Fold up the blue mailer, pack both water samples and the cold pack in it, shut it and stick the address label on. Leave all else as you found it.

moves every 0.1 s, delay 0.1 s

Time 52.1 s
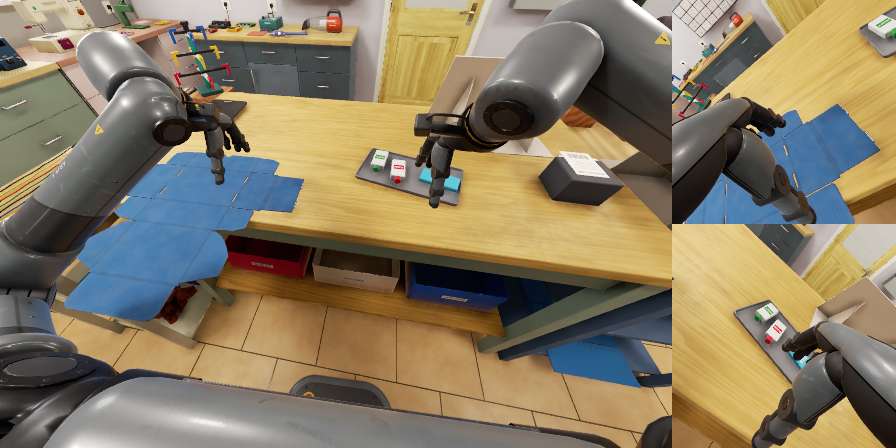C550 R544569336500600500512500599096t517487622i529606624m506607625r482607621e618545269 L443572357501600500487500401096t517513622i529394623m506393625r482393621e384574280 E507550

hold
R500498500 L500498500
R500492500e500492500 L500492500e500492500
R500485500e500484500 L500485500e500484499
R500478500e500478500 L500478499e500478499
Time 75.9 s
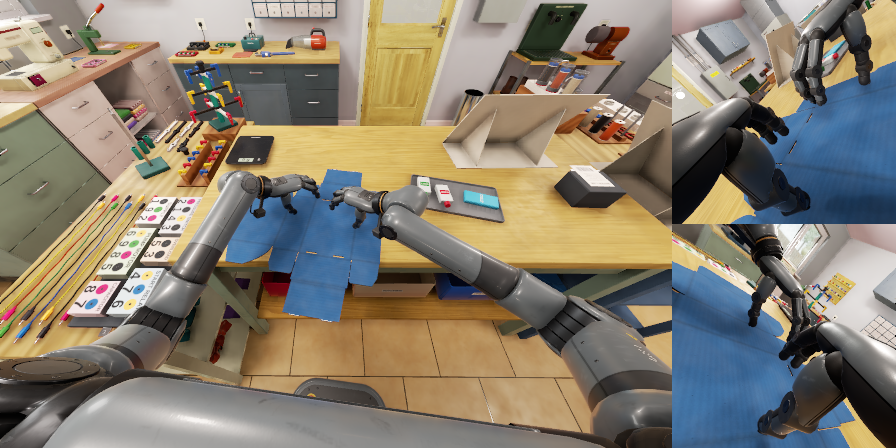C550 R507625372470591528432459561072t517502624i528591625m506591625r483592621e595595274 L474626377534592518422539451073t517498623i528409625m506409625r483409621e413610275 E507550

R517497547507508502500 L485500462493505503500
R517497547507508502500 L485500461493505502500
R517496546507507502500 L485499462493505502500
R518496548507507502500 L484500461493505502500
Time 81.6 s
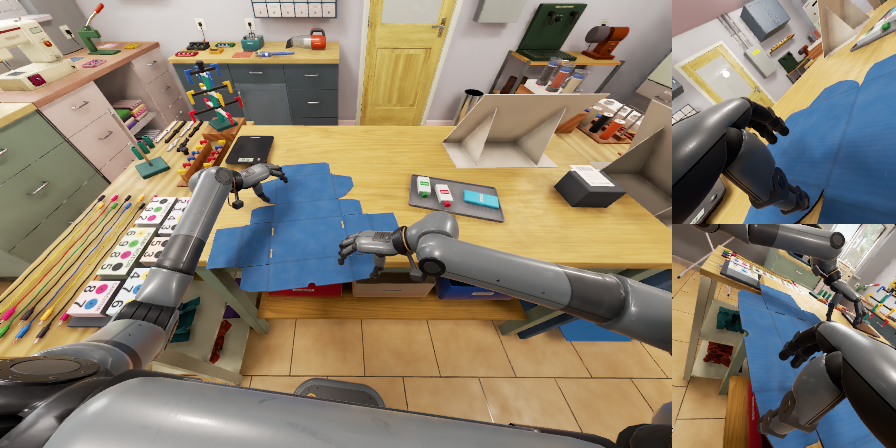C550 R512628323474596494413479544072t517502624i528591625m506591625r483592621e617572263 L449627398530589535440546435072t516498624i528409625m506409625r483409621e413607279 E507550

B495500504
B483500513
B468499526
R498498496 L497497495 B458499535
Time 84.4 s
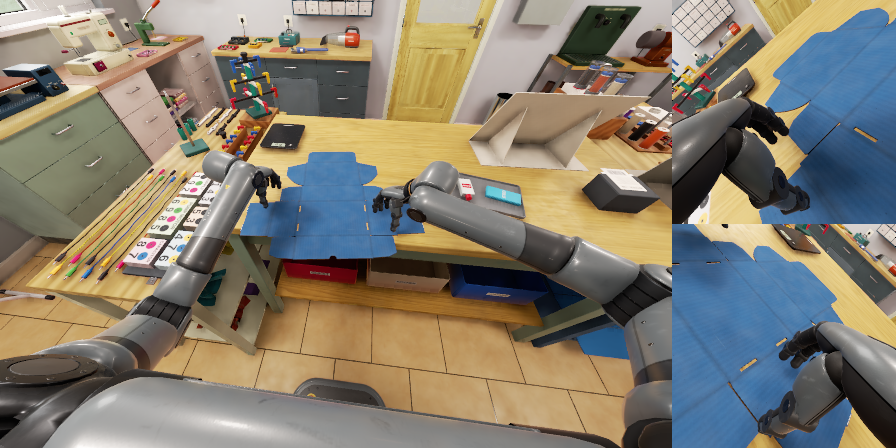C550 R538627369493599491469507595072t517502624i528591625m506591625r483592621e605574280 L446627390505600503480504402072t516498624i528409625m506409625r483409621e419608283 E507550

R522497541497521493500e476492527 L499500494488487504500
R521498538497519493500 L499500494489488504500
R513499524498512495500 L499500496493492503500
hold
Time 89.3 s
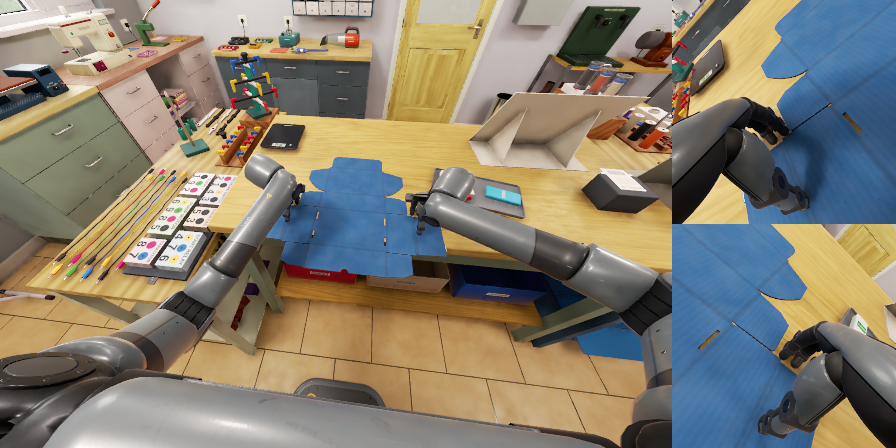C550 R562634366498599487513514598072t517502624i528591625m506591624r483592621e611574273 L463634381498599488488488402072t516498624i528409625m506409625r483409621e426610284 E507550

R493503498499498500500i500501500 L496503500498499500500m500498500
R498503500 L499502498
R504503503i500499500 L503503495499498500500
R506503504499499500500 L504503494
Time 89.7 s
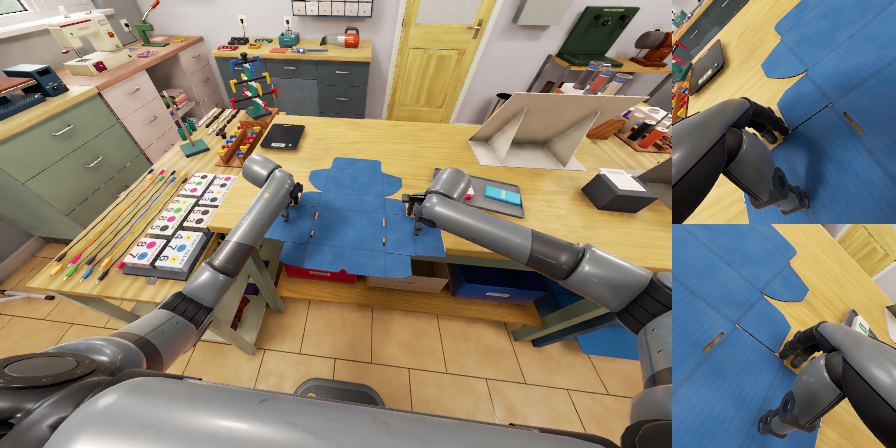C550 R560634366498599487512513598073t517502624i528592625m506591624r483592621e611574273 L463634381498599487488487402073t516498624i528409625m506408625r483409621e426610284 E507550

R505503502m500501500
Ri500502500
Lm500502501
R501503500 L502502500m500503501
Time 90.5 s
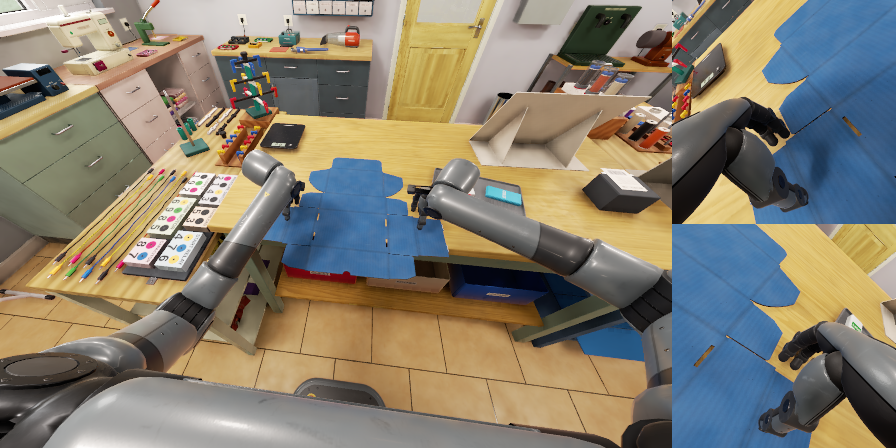C550 R562626368490599486520516597066t517505624i527587625m506587624r484587621e611572273 L465627377497599489483488402061t516492624i527415625m506414625r484416621e426610283 E507550

R503486512498521514500i500496500 L517491481505517502500t500501500i500502500m500502500r500502500
R503491513498522514500t500503500 L518497481506518501500t500498500i500503500m500505500r500503500
R503494514498522515500t500503500e496502504 L519501481506518501500t500498500i500504500m500505500
R504495513498522515500t500500499i500501500 L519502482506518502500t501486498i500507499m500503499
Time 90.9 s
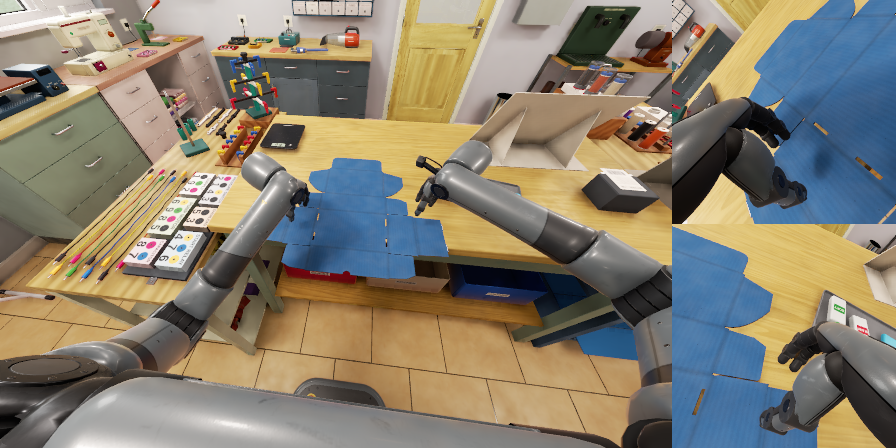C550 R563622374465593490545527585060t517508624i527584625m506584624r484584621e610573275 L473625369493600499458496409056t517490624i527417625m506417625r484418621e423612278 E507550

R504495513498522514500t500504500i500497500m500498500 L518502481505518502500t500500499i500501500m500502500
R504496512498521514500t500501500i500500499m500499500 L518501481505518502500t500497500i500503500m500502500
R504495512499522514500t500505500i500498500m500499500 L519501481506518501500t500505500i500498500m500500501
R503496511499522514500t500501500i500501500m500501500 L518502481506518501500t500502500
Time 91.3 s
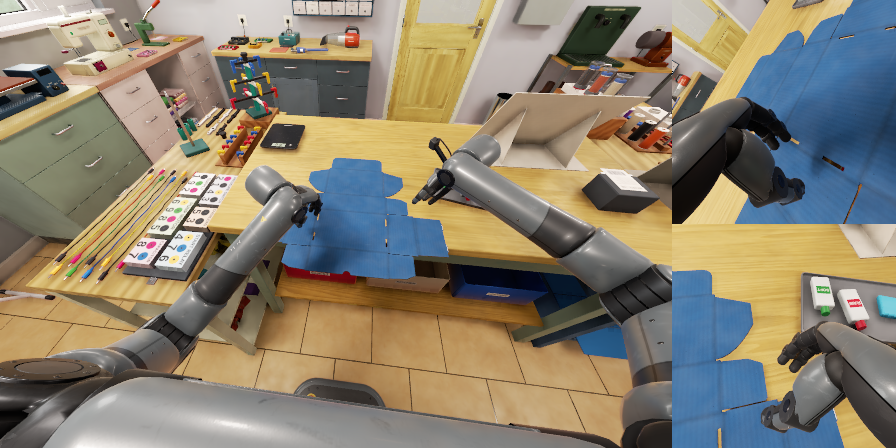C550 R564619380444583502563541566056t517510624i527583624m506583625r484584621e608575276 L481625362491599511435502424049t517485623i527421625m506420625r484419621e419614273 E507550

R504497511498522514500t499500500 L518502481506518502500m500499500
R503497512498522514500t500499500 L518501481506519502500
R502496512498522514500t500499500 L518501481505518502500
R502496512499522515500e497504501 L518502481505518502500
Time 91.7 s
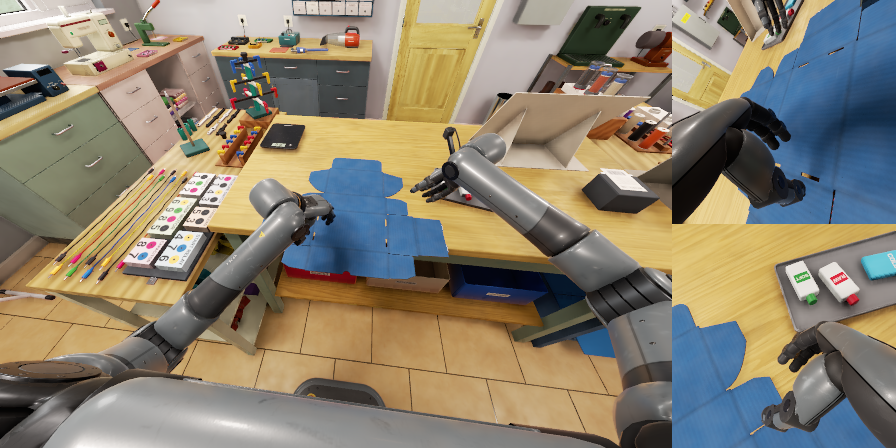C550 R565617386431569521570558542056t517510624i527583625m506584624r484584621e605578277 L489626354492597522417506445052t517487623i527419625m506419625r484419621e415613270 E507550

R502497511499521514500 L518501482505518501500
R503496511498522514500 L518501482506519501500
R502497512498522514500 L518502481506518502500
R500498513498522514500 L517502481506518502500
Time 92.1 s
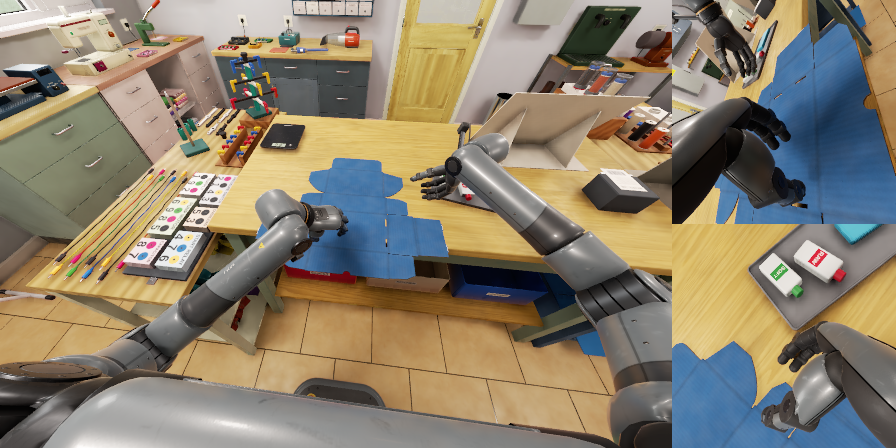C550 R566615392427554542565574518057t517510624i527583625m506584624r484584621e603581277 L497627346497595532405507470052t517487623i527419625m506419625r484419621e412612269 E507550

R500500514498522514500 L517502482506518501500
R500502516499522514500 L517503482506518501500
R499512520499519512500 L515508483508516502500
R497525525499513509500 L513515485511513501500
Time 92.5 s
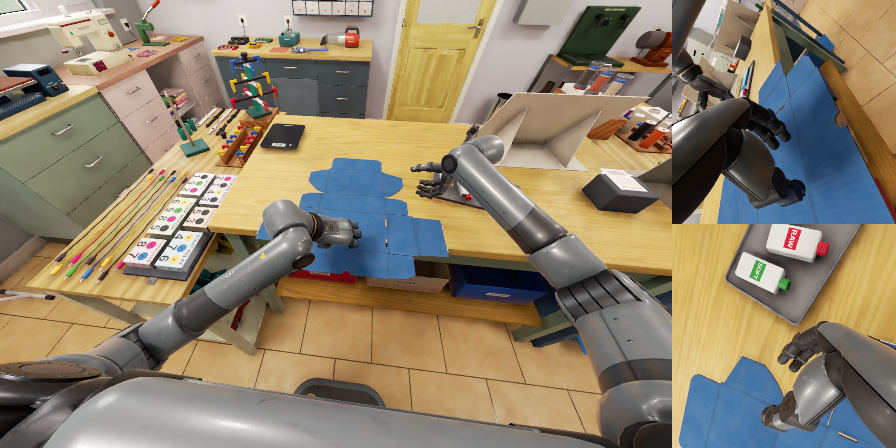C550 R566616400434541563550586497057t517510624i527583625m506584624r484584621e598584280 L504628338504591542400507496052t517487623i527419625m506419625r484419621e409611269 E507550

R495527523499507505500 L508518490510509500500
R494516514 L503516496
R495506506 L500512499
R495503502 L500511499
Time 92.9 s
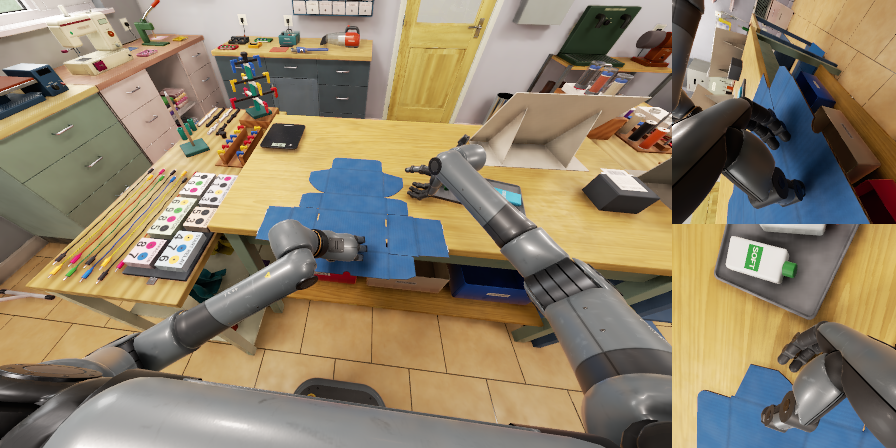C550 R564624407436538566546589493057t517510624i527583625m506584624r484584621e591585285 L506635336508586550400507505052t517487623i527419625m506419625r484419621e408611265 E507550

R496502502 L500509499
L500505500
hold
L500501500
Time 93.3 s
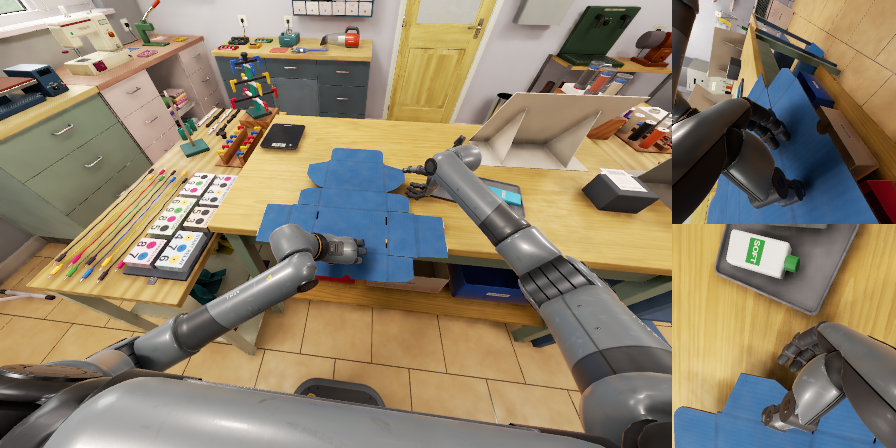C550 R563625408436538566546588494057t517510624i527583625m506584624r484584621e590585286 L506637336508587550400507505052t517487623i527419624m506419625r484419621e408612264 E507550

hold
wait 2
R500500499
hold
R501499499 Li500500501
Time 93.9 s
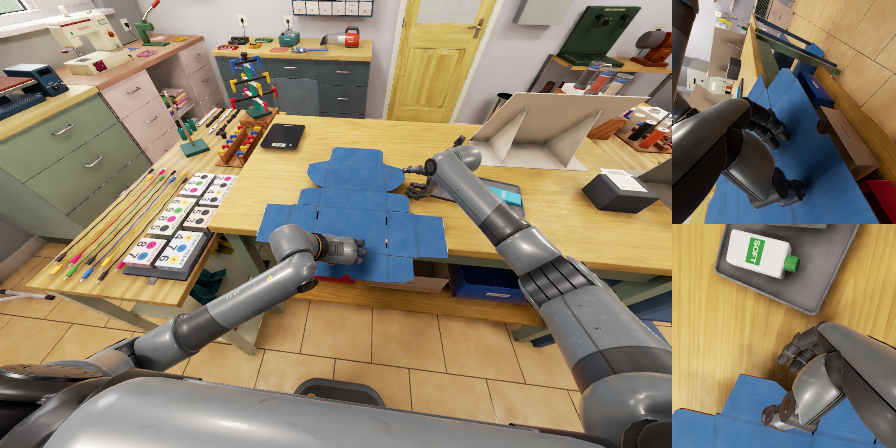C550 R563625407436539566546588494057t517510624i527583625m506584624r484584621e590585286 L506637336508587549400507505052t517487623i527419624m506419625r484419621e408612264 E507550

hold
R500500500
R498500501
R491500504
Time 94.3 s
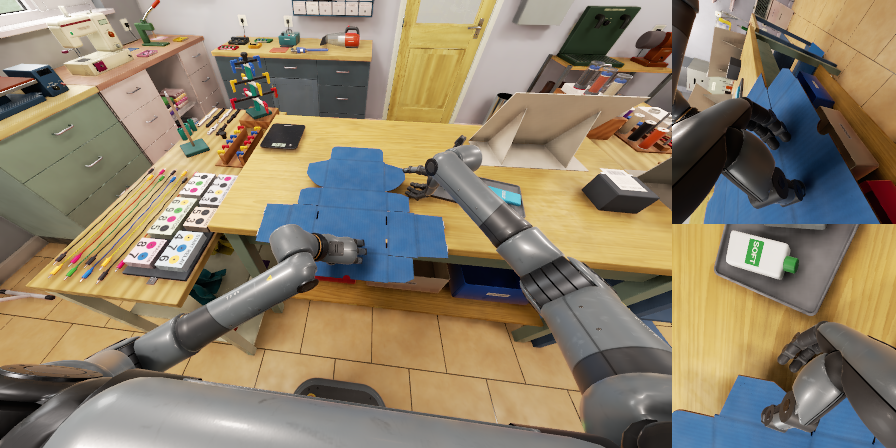C550 R563624407436539566546588494057t517510624i527583625m506584624r484584621e590585286 L506637336508587549400507505052t517487623i527419625m506419625r484419621e408612264 E507550

R484500508
R481500509500499500500 Li500500499
R481500510
R481500510e488494510
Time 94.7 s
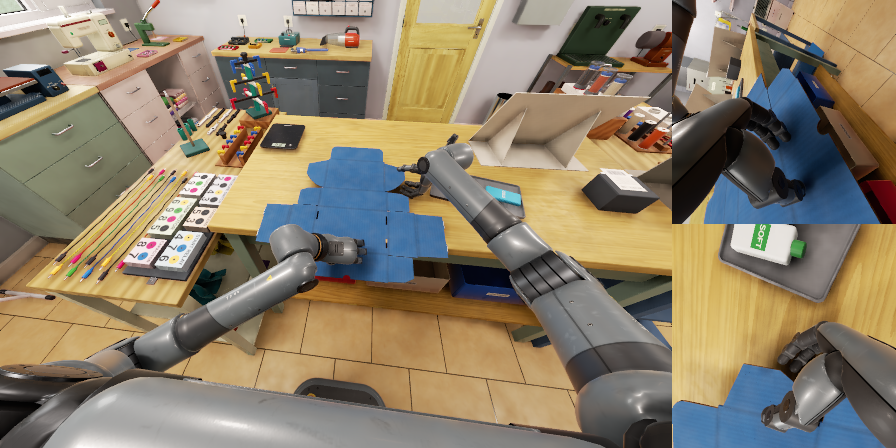C550 R556624410435538566546588494057t517510624i527583625m506584624r484584621e585584290 L506637336508587549400507505052t517487623i527419625m506419625r484419621e408612264 E507550

R481500508
R488499499501499502500
R494499490502498503500
R500500490
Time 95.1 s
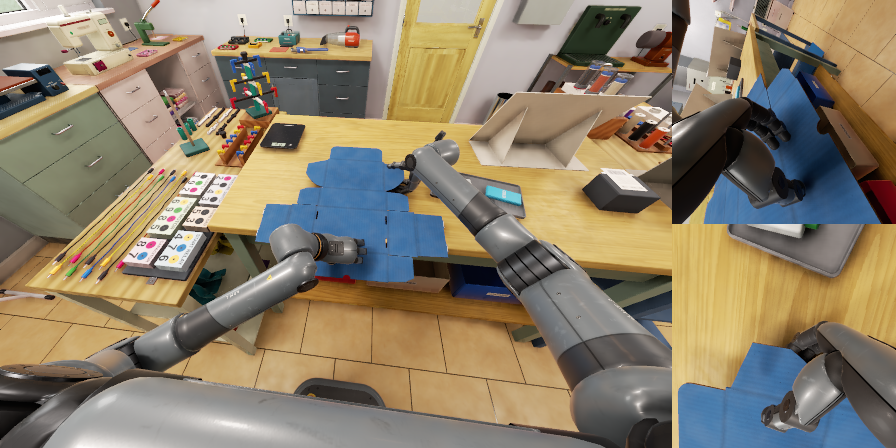C550 R550624412434537565546589495057t517510624i527583625m506584624r484584621e583583291 L506637336508587549400507504052t517487623i527419624m506419625r484419621e408612264 E507550

R501500496
hold
hold
hold
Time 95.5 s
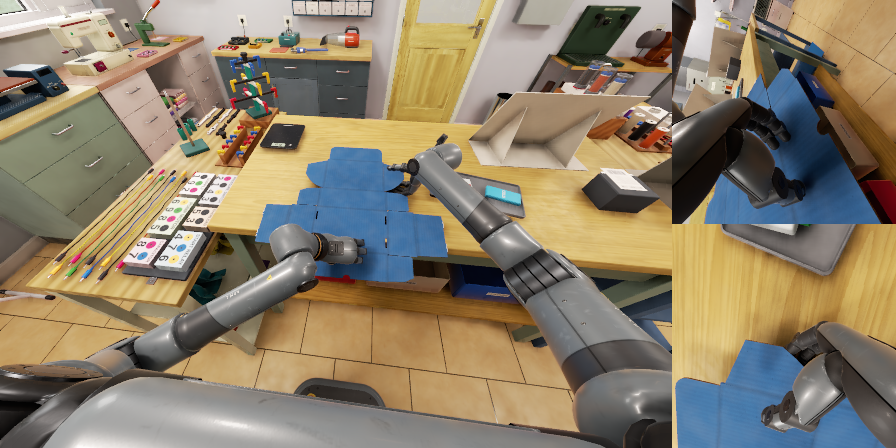C550 R550624410433536565544590497057t517510624i527583625m506584624r484584621e585585289 L506637336508587550400507505052t517487623i527419624m506419625r484419621e408612264 E507550

R500500500500500501500
Rt500505500i500495500m500495500r500495500
R500501500501500500500 Li500500501
R500501500502499500500i500495500m500495500r500495500
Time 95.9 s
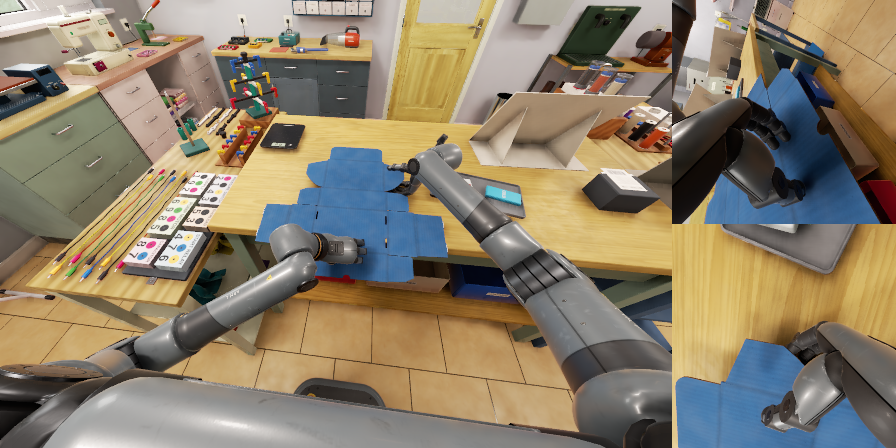C550 R550624410433535565544590497053t517512624i527581625m506582625r484582621e585585289 L506637336508587550400507505052t517487623i527419624m506419625r484419621e408612264 E507550

R500501500502499500500t500504500i500495500m500495500r500495500
R500502499502500500500t500504500i500495500m500495500r500495500
R500502499503500500500i500495500m500495500r500495500
R500501500t500504500i500495500m500495500r500495500
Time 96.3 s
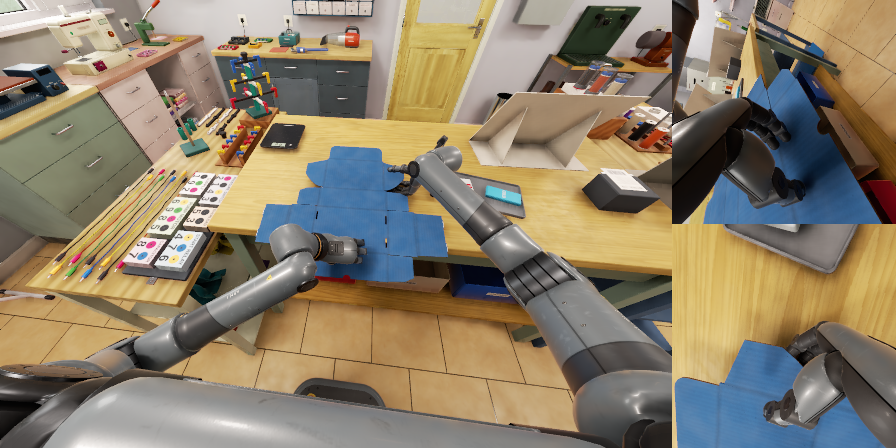C550 R550625410432533566544590500041t517517624i526575625m506575625r485576621e585587288 L506637336508587549400507505052t517487623i527420625m506419625r484419621e408612264 E507550

R500501500502499500500t500504500i500495500m500495500r500495500
R500501500502499500500t500504500i499495500m500495500r500495500 Li500499499
R500501500502500500500t500505500i499495500m500495500r500495500
R500501500503500500500t500505500i500499500m500495500r500495500
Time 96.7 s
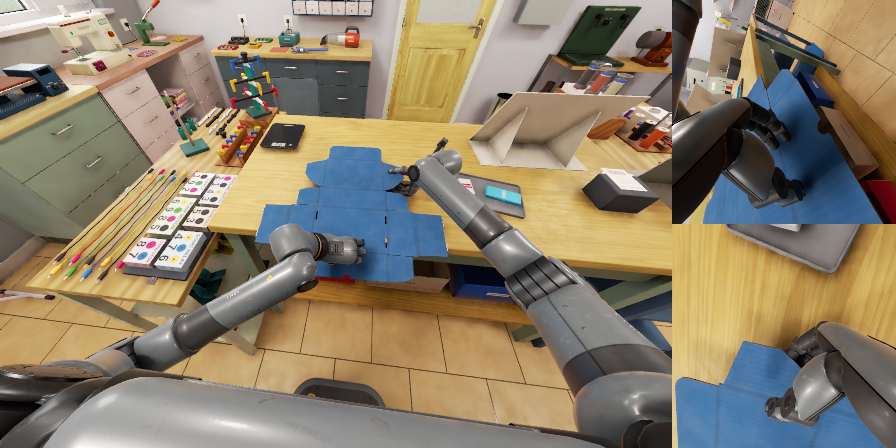C550 R550625410432531566544590503033t517521624i526570625m506570625r485570621e586587287 L506637336508587549400507505052t517487623i527419625m506419625r484419621e408612264 E507550

Rt500505500i500501500m500495500r500495500
R500501500502500500500t500505500m500495500r500495500
Rt500505500m500495500r500495500
Rt500505500m500495500r500495500
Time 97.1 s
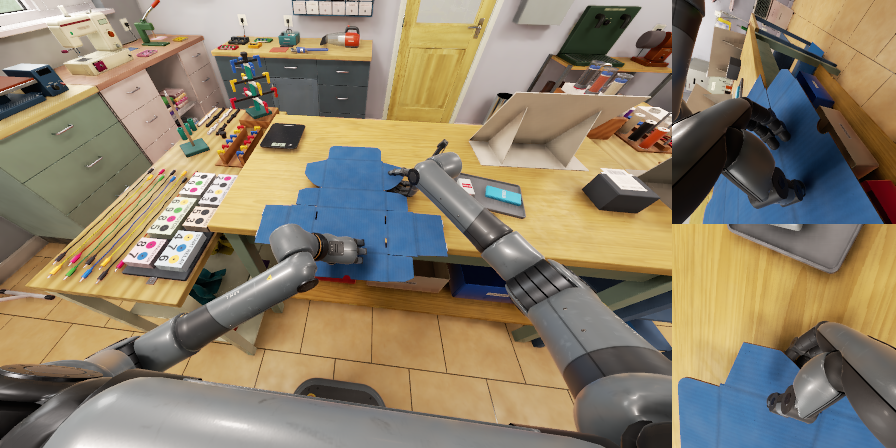C550 R550625410432529567544590506023t517527624i526570625m506563625r486563621e586589286 L506637336508587550400507505052t517487623i527419624m506419625r484419621e408612264 E507550

Rt500505500m500500499r500495500
Rt500505500m500501500r500495500
Rt500505500r500495500
Rt500505500r500499500 L500497501501500500500
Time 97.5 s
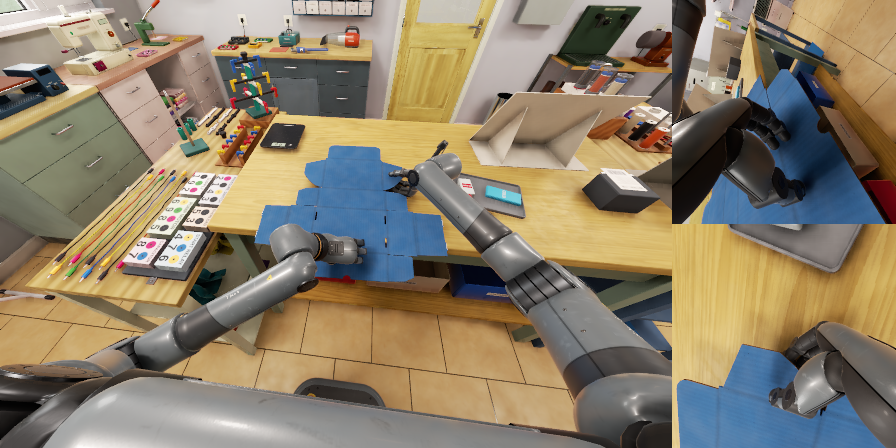C550 R550625410432529567544590506016t517533624i526570625m506562625r486558621e586589286 L506637336508587550400507505052t517487623i527419624m506419625r484419621e408612264 E507550

R500498499504499500500t500505500 L501484504507499499500
R500497498508499500500t500505500 L501472510513498498500e503503494
R500497497510499500500t500505500 L497479524516498497500
R500496497510499500500t500503498i500497499m500498499r500501499 L493492539518498498500
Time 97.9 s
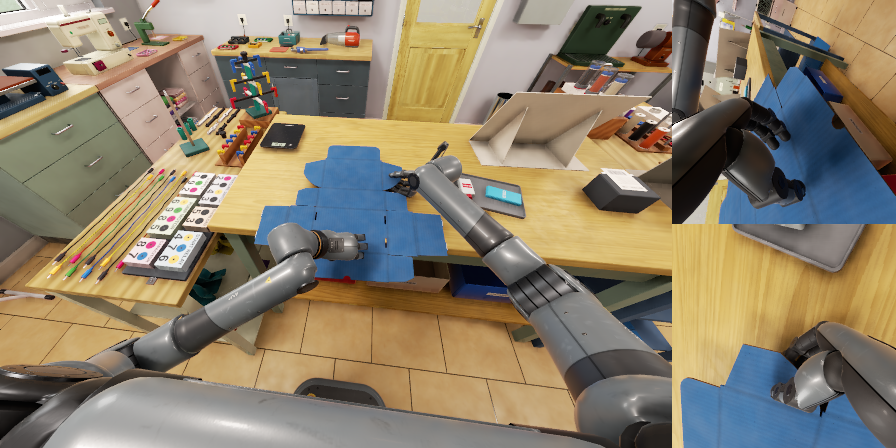C550 R549625410431525568544589511011t517538624i526570625m506563625r486558622e587590284 L507631338509581558400508504052t517487623i527419624m506419625r484419621e408612263 E507550

R500497498510499499500t500506497i499494499m500496499r500500499 L490500548518498498500
R500498499509499499500t501509496i499492498m500494498r500499499 L490503546516498497500
R500498499506499500500t501509497i499493499 L493508529510499498500
R500497499503499501500 L498511510
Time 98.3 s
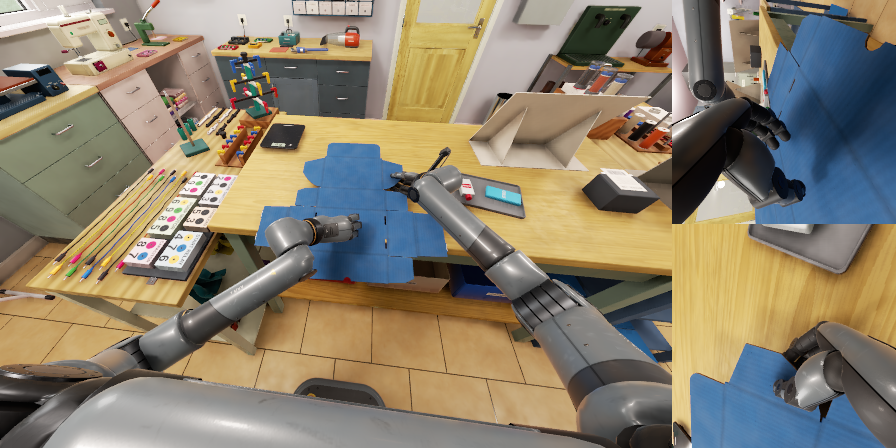C550 R549623409430515570544586526000t517545621i525565624m506559624r486558620e589595279 L503629359510563577401512503052t517487623i527419624m506419625r484419621e410612264 E507550

R500498498502498501500 L500513501501500500500
R500499499501498501500t500505498 L500514500
R501499500501498501500 L500515501
R500499500501498501500 L499517501i500500501
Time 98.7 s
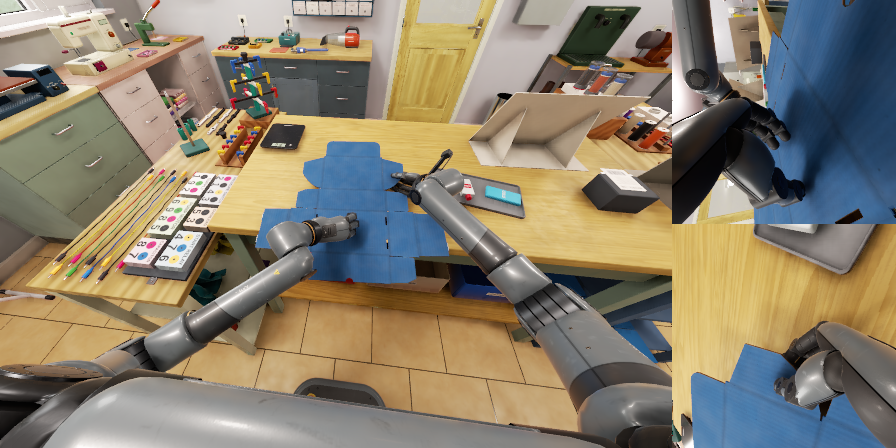C550 R549622409428512569542586529000t517546621i525564624m506559624r487557620e590595279 L503633360510561579401512503052t516488623i527419624m506419625r484419621e411613264 E507550

Rt501505498 L499516500
R500499502 Lt502500501
Ri500498499m500496498
hold
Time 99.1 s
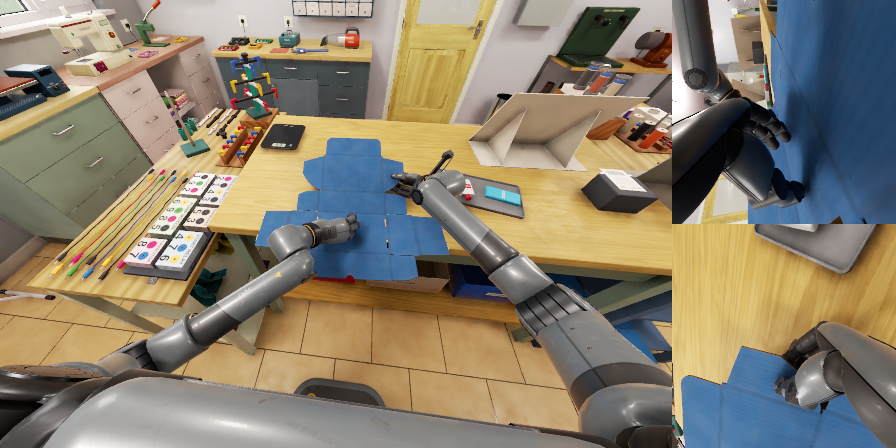C550 R550622408427511568541586530000t517546621i525563624m506560624r486559621e590595279 L503634361511559580401514504052t515488623i527420625m506419625r484419621e411614264 E507550

R500498501501499500500
R498492497507495500500m500496499 Lt503499500i500498500
R496485492512492501500r500497499 Lt504499500
R494482488515490501500e517501485
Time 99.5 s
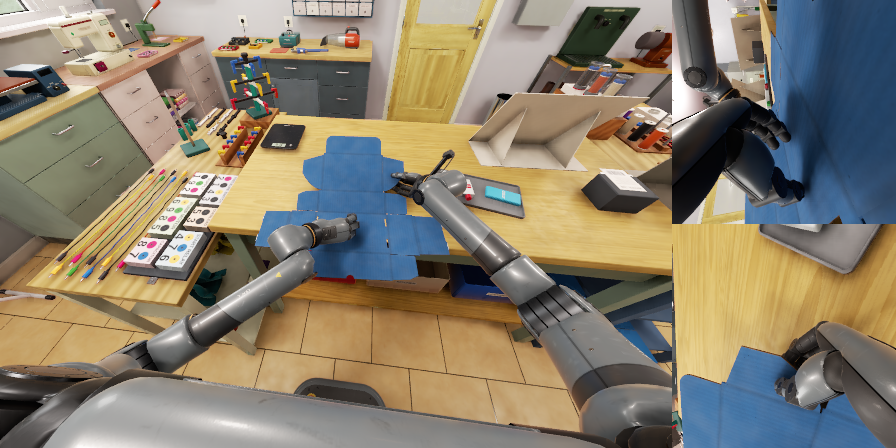C550 R549619407424507565540583538000t517546621i525563623m506561624r486559621e593595276 L503634361511559580401514503052t515488624i527420625m506419625r484419621e411614263 E507550

R493481487516490501500m500495498e518498485
R494482483516490499500i500499500r500495498 Lt504499500i500497500
R495483479516490498500t502504499m500494498r500494498 Lt505499500
R496485476516491497500 Li500496500
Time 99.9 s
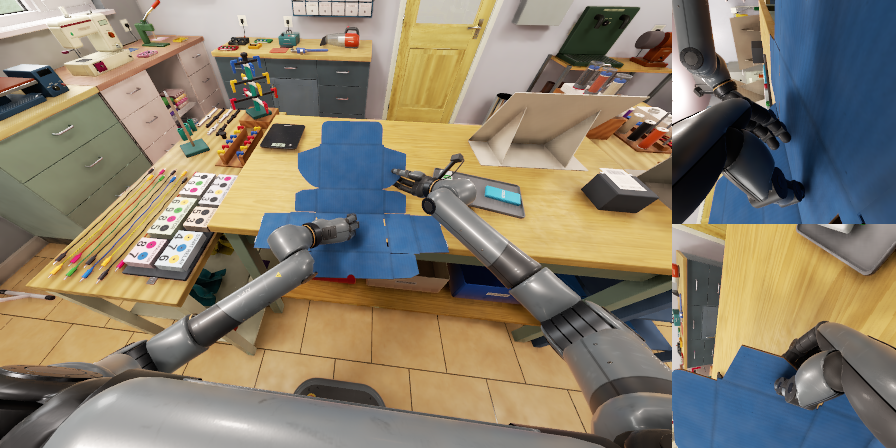C550 R547610400416493554534570562000t517546621i525562623m506561625r486562622e601594268 L503634361511560580401513503052t515488623i526421624m506419625r484419621e411614263 E507550

R496486475516491496500
R496489473515491496500r501491496 Li500495501
R495491472515491495500t501503499i500498500m500494498 Lt506498501
R495494470515492494500
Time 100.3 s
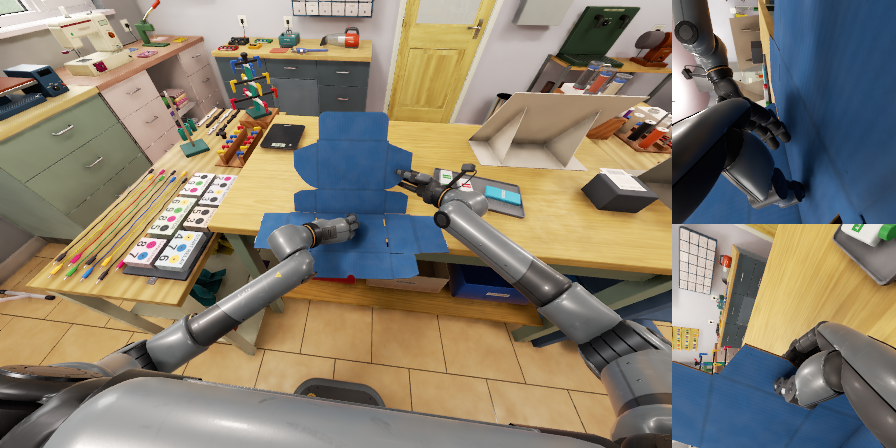C550 R547603388410486542530550581000t517546622i525562623m506562625r486563623e609589261 L503634361511560580401513503052t516488623i526421624m506419625r484419621e411614264 E507550

R496497469515492493500 Li501494501
R496500468515493493500e519472491
R496503468515494492500e513485486 Li501493500
R494507467515494491500e508496482 L498513502
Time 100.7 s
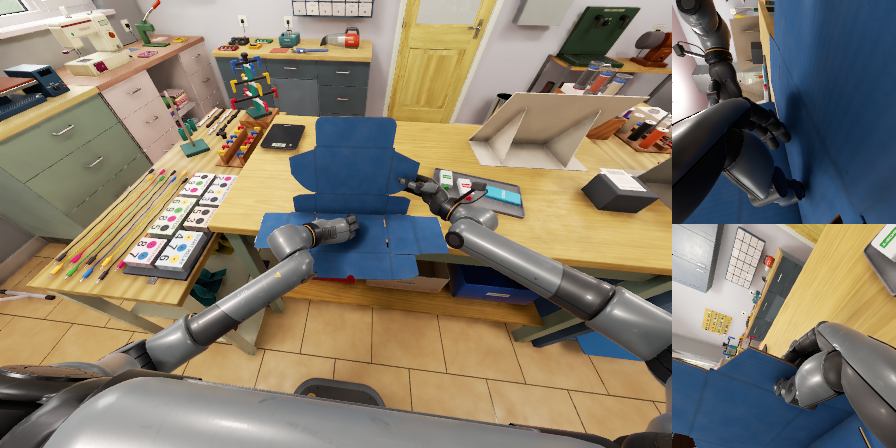C550 R546602374406487530527525593000t517544622i525560623m506561625r486564623e617580255 L503634361511560580401513504051t516487624i527420625m506419625r484419621e410614264 E507550

R494512466514496491500e505502480 Lt507499500
R494517465514497492500t502506498m500496499e503507478
R494522465515498492500e502509478
R495528466515499492500t503508497m500497499r501491496 Lt507498500
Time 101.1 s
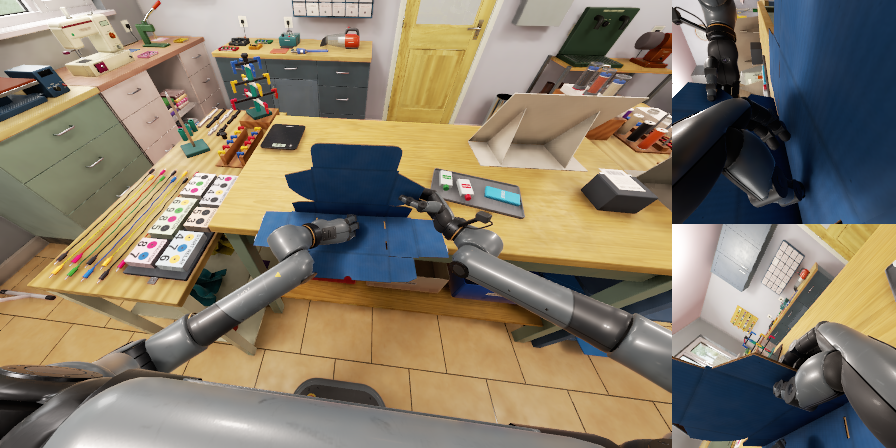C550 R545604361403491525525501597002t516542623i525560623m506560624r486565623e619582248 L503634361511560580401513504053t516488624i527418625m506419625r484419621e410613264 E507550

R496532469514499492500
R497524482507500495500
R499512498499500499500t505511497m500497499r501490496 Lt508498500
R501500515490498502500t505510497r501490496 Li500497501
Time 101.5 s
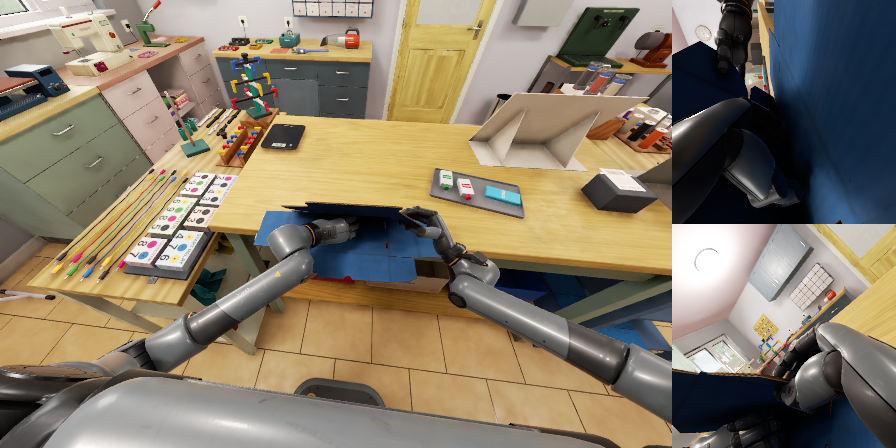C550 R544612349403495524524477594005t515540623i525560623m506563625r486569623e618586242 L503634361511559580401513505053t516488624i527418625m506419625r484419621e410613265 E507550

R502489530484496505500
R502484541482496506500
R503484546481497505500r501492497 Li500497500
R503488548481497502500
